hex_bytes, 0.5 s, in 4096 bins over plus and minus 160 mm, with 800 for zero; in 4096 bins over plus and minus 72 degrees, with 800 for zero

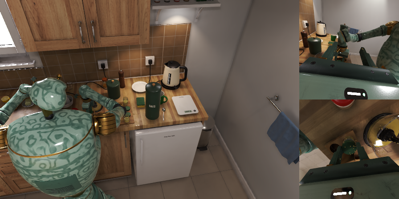R -421 1147 1131, 0 100 1, 6 -1 100, 43. L -591 918 1099, 100 -1 2, 2 -1 -100, 70. Base. Camera 1215, 2 67 74, 100 -2 0

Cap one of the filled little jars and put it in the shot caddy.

800800800800800800B2C8008008008008008005DE800800800
